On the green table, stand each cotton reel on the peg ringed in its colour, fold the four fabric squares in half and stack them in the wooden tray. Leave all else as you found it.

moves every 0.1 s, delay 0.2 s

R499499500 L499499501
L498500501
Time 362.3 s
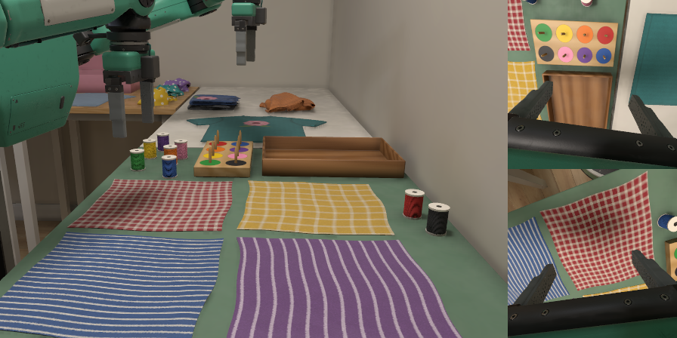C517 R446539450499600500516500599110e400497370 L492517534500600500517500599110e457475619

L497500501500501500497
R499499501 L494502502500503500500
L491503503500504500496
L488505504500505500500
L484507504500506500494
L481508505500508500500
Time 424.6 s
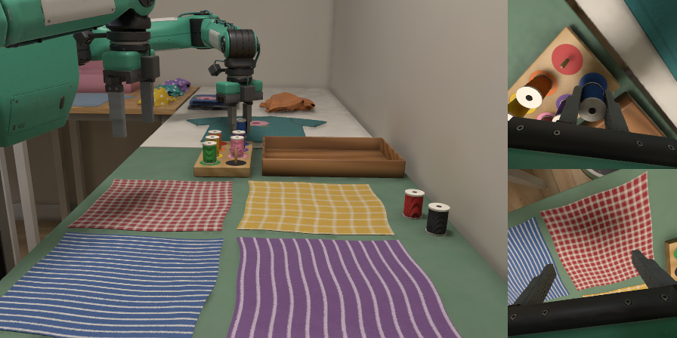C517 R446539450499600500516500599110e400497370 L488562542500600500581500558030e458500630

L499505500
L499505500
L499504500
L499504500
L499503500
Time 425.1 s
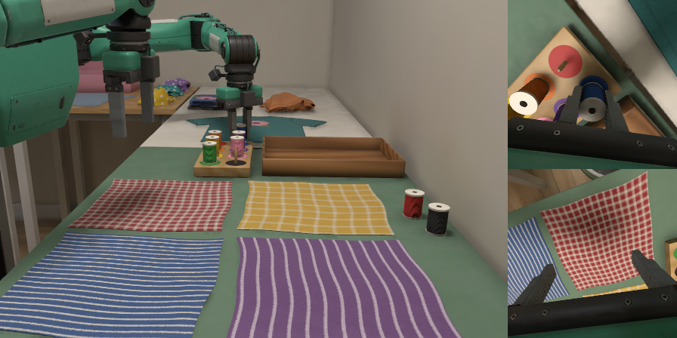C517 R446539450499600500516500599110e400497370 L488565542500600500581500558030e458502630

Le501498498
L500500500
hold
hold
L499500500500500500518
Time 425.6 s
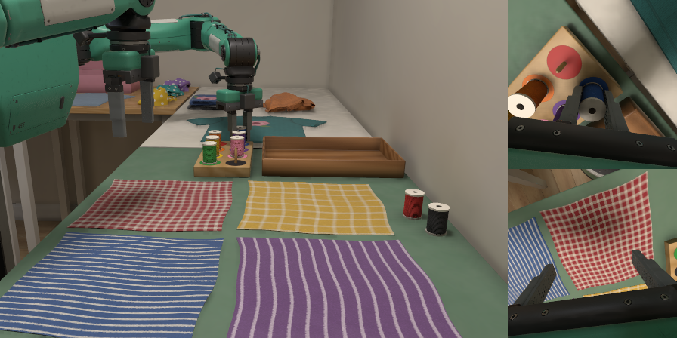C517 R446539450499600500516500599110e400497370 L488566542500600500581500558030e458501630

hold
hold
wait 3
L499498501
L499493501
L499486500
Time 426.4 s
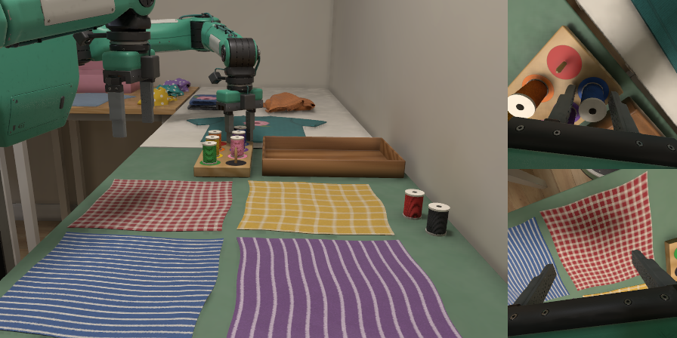C517 R446539450499600500516500599110e400497370 L488567542500600500581500558048e458501630

L499478500
L499472500
L499468500
L499467500e499484498
L499473500
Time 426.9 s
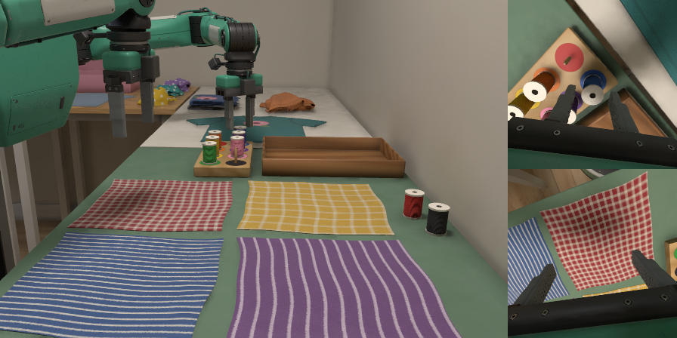C517 R446539450499600500516500599110e400497370 L488556542500600500581500558048e457498630

L499481500
L499489501
hold
hold
hold
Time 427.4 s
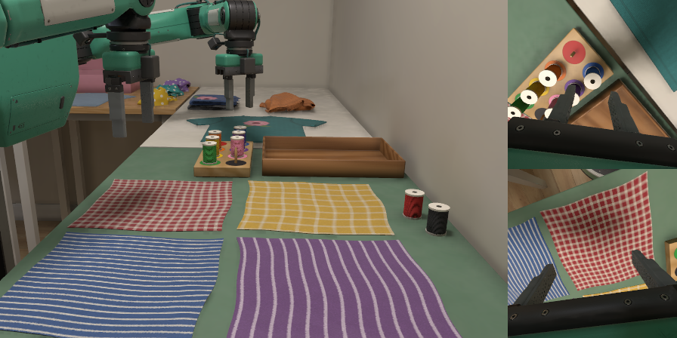C517 R446539450499600500516500599110e400497370 L488545542500600500581500558048e457492630

L499499500
hold
B504496500
B513486500
B523475501
B531467501
B536462500
B538459500
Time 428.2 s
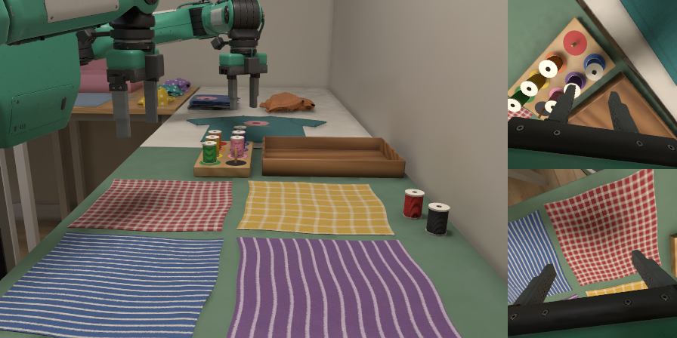C517 R450539444499600500516500599110e405497364 L492545536500600499581500558048e461492623

B537460501
B533465501
B527471501
B517481500
B508492500
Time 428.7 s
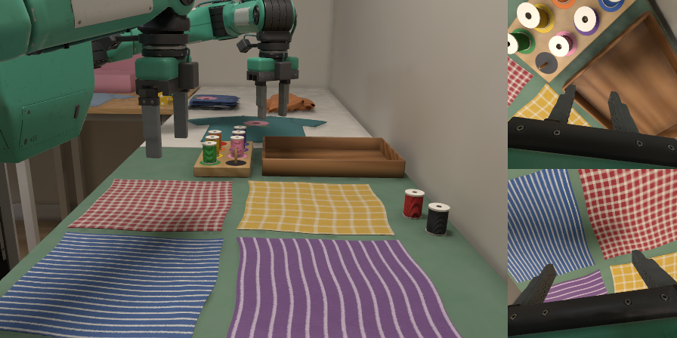C517 R467540419499600500515500599110e421497339 L509545511500600500581500559048e477492599

hold
hold
hold
hold
hold
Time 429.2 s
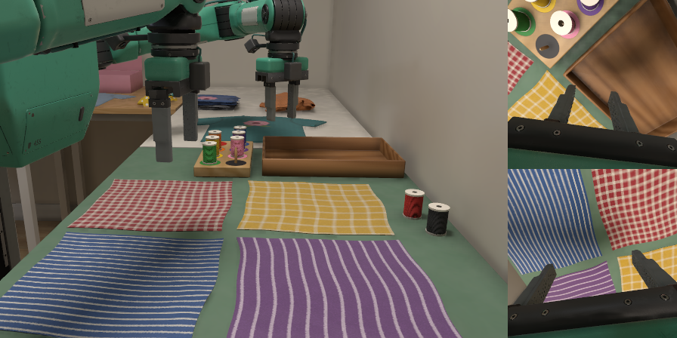C517 R470539414499600500515500599110e425497334 L512545506500600500581500559048e480492594

hold
L499499501
hold
hold
L500499499
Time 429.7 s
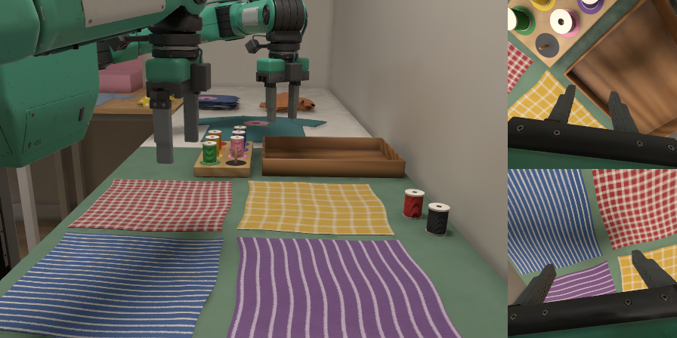C517 R470539414499600500515500599110e425497334 L512545506500600500581500559048e481492594

L502499497
L504500493499499499500
L507501490499497498500
L510501487499497498500
L512501483498497498500
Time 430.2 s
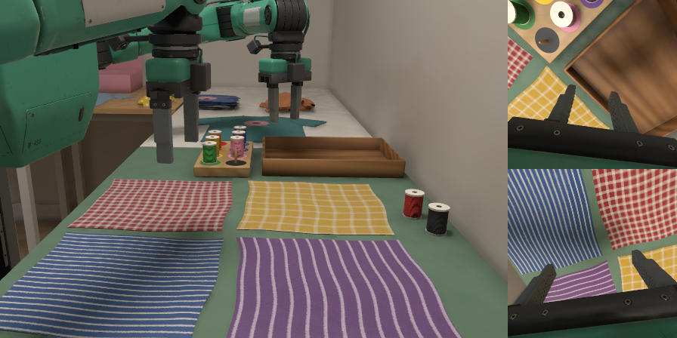C517 R470539414499600500515500599110e425497334 L514545503501600499580500560048e481492592

L515501479497496497500
L517501477497495497500
L519501475497495497500
L520501474497495496500
L519502474497495496500e509498476
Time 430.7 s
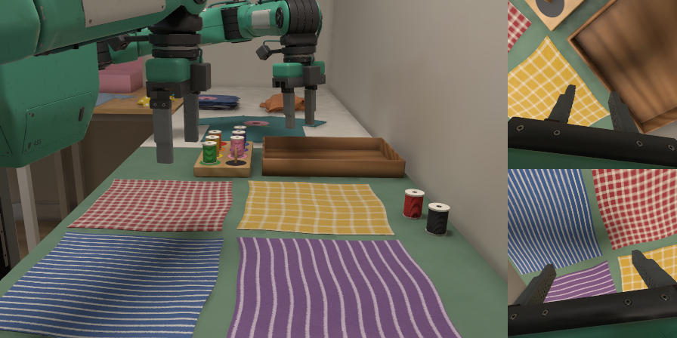C517 R470539414499600500515500599110e425497334 L523546492505600495575499566048e486493584

L519502474497495496503e509498474
L520501474497495496500
L520501474497495497500
L520501474497494497500
L520501474497494496500
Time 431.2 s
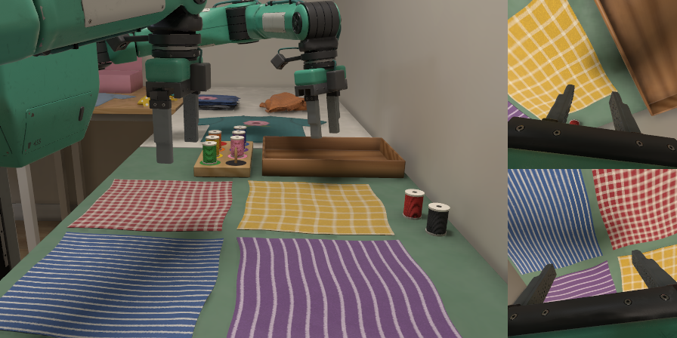C517 R470539414499600500515500599110e425497334 L534548477512599491568498573051e491493570

L520501475497495496500
L520501475497495496500
L519502475497495496500
L519502474497495496500
L520502475497495496500e502503470
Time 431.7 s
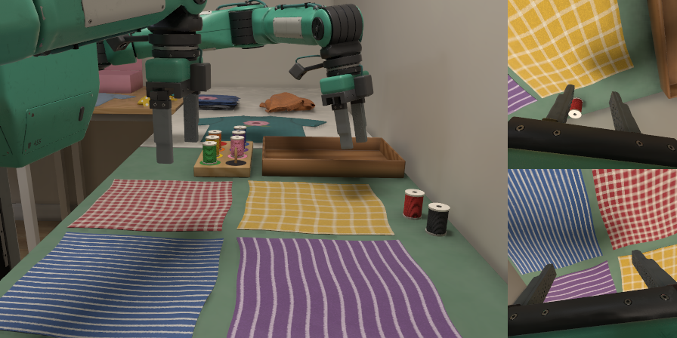C517 R470539414499600500515500599110e425497334 L545549462519597487560499580051e494495555

L520503475497495496500e501503469
L520505478497495497500
L520509480497496497500
L518512484498497497500
L515512487499498497500
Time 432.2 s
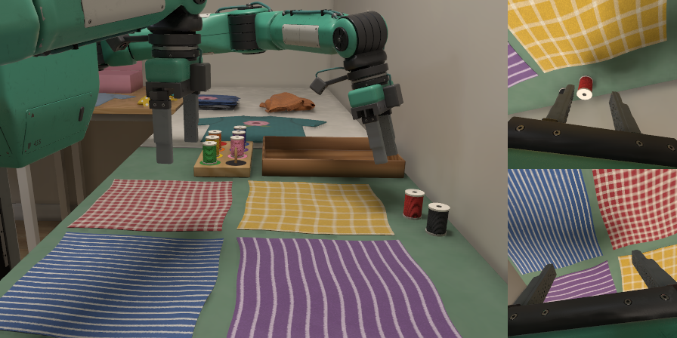C517 R470539413499600500515500599110e425497334 L557552448526595484552500585051e495498539

L512510491499499498500
L509508494499499499500
L506505497
L502503498
hold
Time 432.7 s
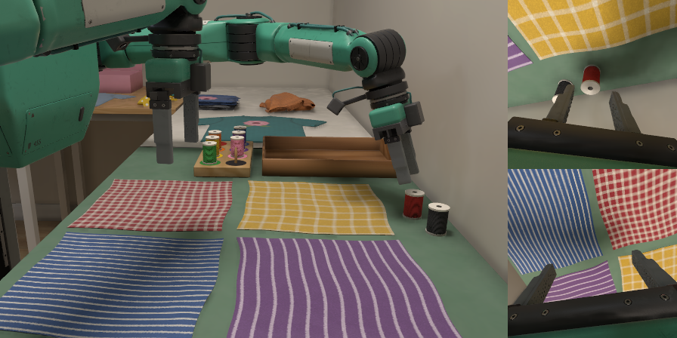C517 R470539413499600500515500599110e425497334 L564558441529594484549500587051e494503528

L499499501500500499500
hold
hold
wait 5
L500503501
L502508499
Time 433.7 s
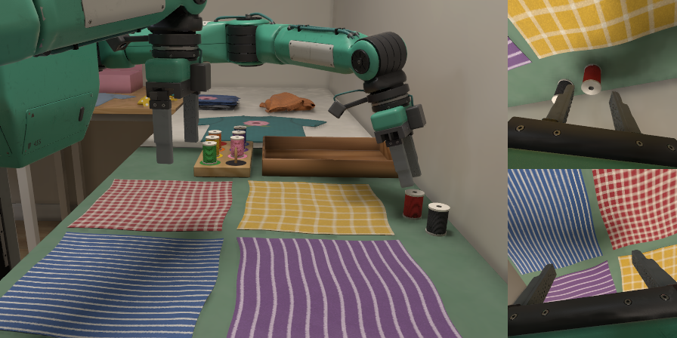C517 R470539413499600500515500599110e425497334 L565559441530594484549499587051e494504526

L503513498
L504516497500500500497
L504518498
L502518499e498510489
L501514500e498508492
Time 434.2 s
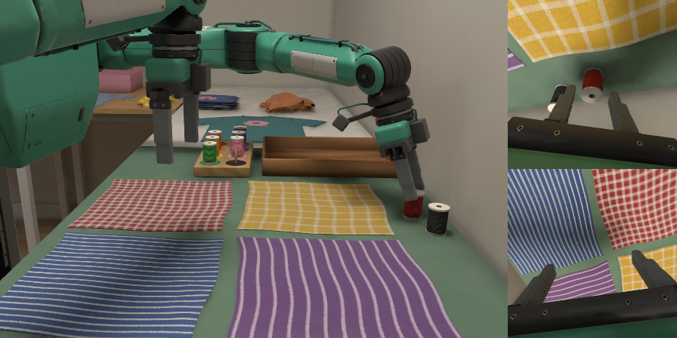C517 R470539413499600500515500599110e425497334 L567566439529594484549500587048e493507523

L501509501e498507494
L500505501
hold
hold
L498499501499500500494
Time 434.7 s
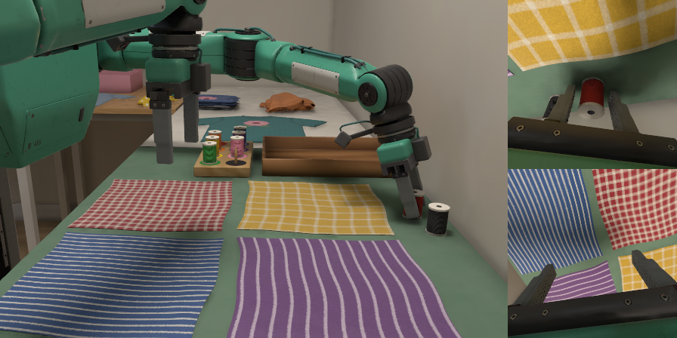C517 R470539413499600500515500599110e425497334 L568572439530594484549500587048e493511521

hold
L499499502500500500494
hold
L499498501500500500494
hold
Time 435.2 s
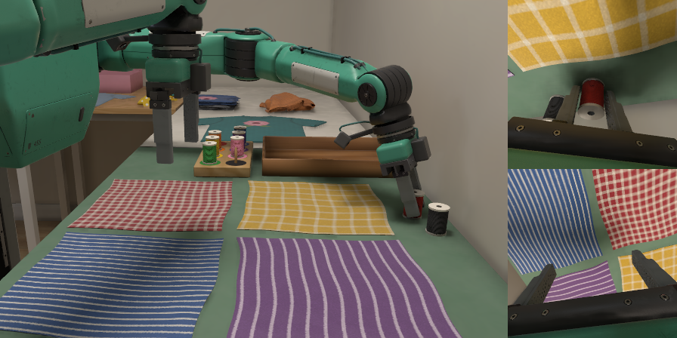C517 R470539413499600500515500599110e425497334 L568572439529594483549500587036e493511521

L499499501500500499494
L499499501
hold
hold
hold
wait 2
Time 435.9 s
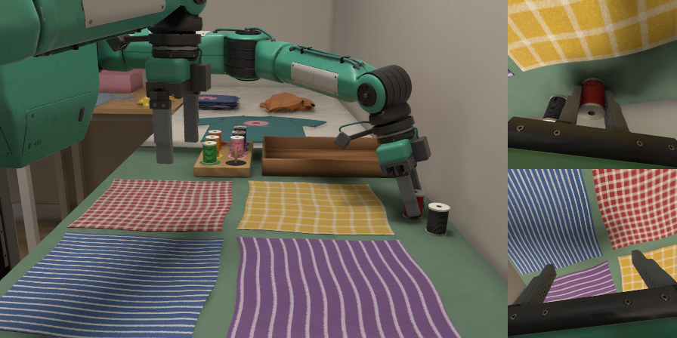C517 R470539413499600500515500599110e425497334 L568572439530594484549499587031e493511521

hold
R500499501 L499497501
R501499501 L498495501
R503500502 L498492502
R505500502500500499497 L498489502
R507500502 L498486502
R509500502500499499500 L498482502
R511501503500499498500 L497478502
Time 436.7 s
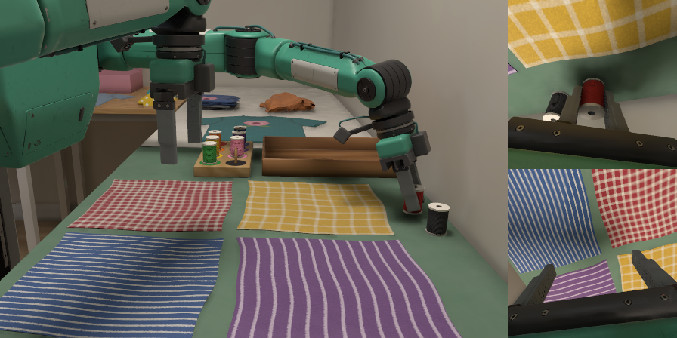C517 R472540414500600500515500599107e426497334 L567569439530594483549500587031e493509522

R513501503499499498495 L496476503
R515501503499499498500 L494473505e500484506
R518502503500499498497 L492472508500501501500
R519502504500499497500 L486476515500502501500
R521502504500500497496 L480482521500503500500
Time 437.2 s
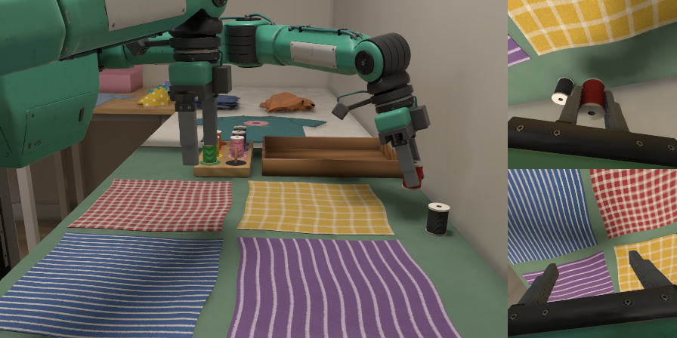C517 R479541414502600500514500599102e430498337 L566558440530594484549499587031e494502525

R523502504500499497500 L476489526499504500500
R523502504499499497496 L473495529499505501500
R524502504499499497500 L472499530500505501500
R524502504500499497497e511499509 L472499529500505500500e497498539
R524502503500499497500 L472499529500505500500e495496538
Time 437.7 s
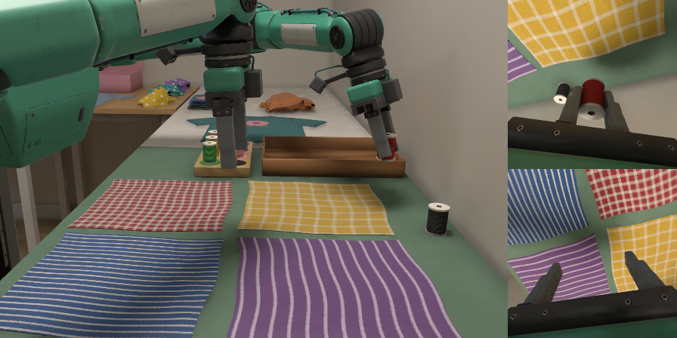C517 R492543416507600500512500599091e435499340 L555549452529594481555500584031e495497545

R523502504500499496496 L472499530500505501500
R523503504500499497500 L472500530500505501500
R524503503499499497496 L473499529500505501500
R524502503499499497500 L473499529501505501500
R524502504500499497496 L472499529501505500500e488498533
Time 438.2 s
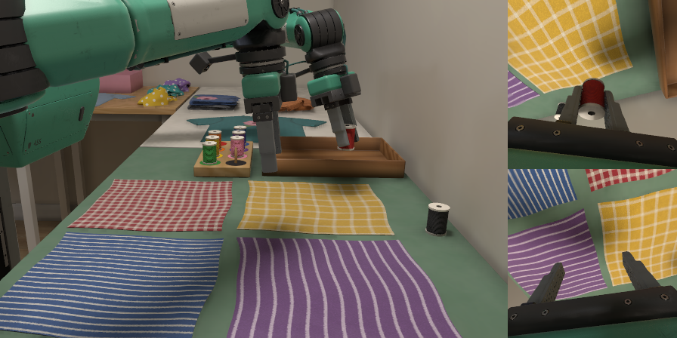C517 R506544417512599500510499599084e441499345 L541549468527594478562500578031e492496567

R523502504500499497500 L472499529500504500500
R523502503500499496497 L472499529500504501500
R524502503500499496500 L473499528500505501500
R524502503499499497496 L473499528500505500500
R524502503499499497500 L473499529500505500500
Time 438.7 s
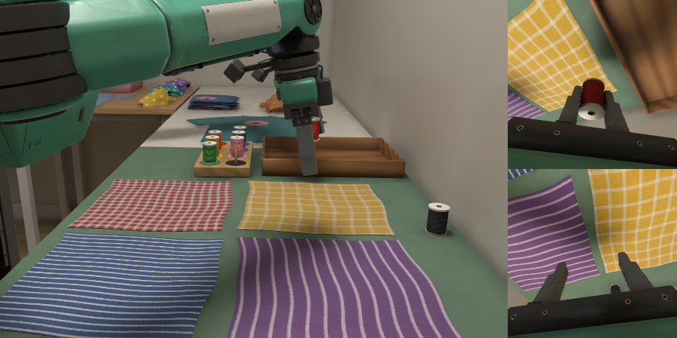C517 R520546419518598499508499600073e447501351 L526549484525594476569500572031e485496587

R523503504500499497496 L473499529500505501500e480501530
R523503503500499497500 L472499529500505501500e478501530
R523502503500499496496 L472498528500505500500e477502528
R523502503500498496500 L472498528501505500500
R523503502500499497497 L473499528501504500500
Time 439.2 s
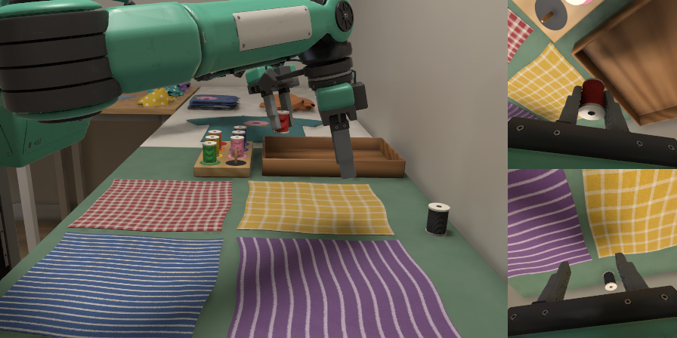C517 R534548420523597499506500600065e453502357 L512549501522594474576500565031e474497605

R524503503500499497500 L473499528500504500500
R524503503500499497497 L473499528500505501500
R523504503500499497500 L473498528500505501500
R523505502499499497500 L472498528500505500500
R522506502 L473499527500505500500
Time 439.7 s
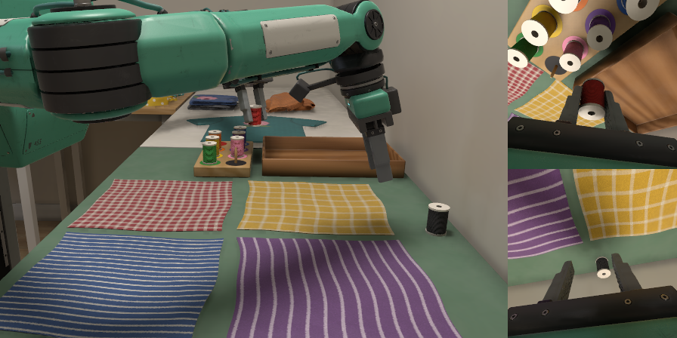C517 R547550422528596500503499600055e459503365 L497548517520594472581500558031e458499621

R520507502500500498500 L475499526501504500500
R518508502500500497500 L477499524501504500500
R516508501500500498497 L479499521500504501500
R514507501500500498500 L481499518500503501500
R513507501 L483500516500503500500
